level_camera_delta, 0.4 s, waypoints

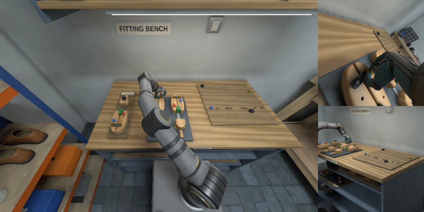R 15 562 567, 0 100 0, 95 0 32, 6, tips 15 25 90, 15 50 92, 6 37 53. Base. Head 0 49. Camera 622, 0 76 65, 100 0 0

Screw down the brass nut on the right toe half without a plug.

R499498500500484500501t500499500i500501500m500500500 B500501500 E498499
